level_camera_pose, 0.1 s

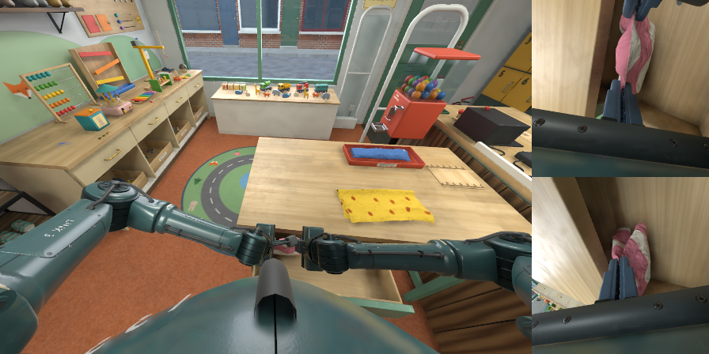R 117 567 270, -14 84 53, -9 52 -85, 2. L 21 570 278, 26 84 48, -10 51 -85, 3. Base. Head 2 44. Camera 1367, 0 69 72, 100 0 0
R529642318486584553491552415002 L505643319526584548490551415003 B500500500 E500500

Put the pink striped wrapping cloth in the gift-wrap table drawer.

R529643315486585551491551414001 L505644317526585546490550414002
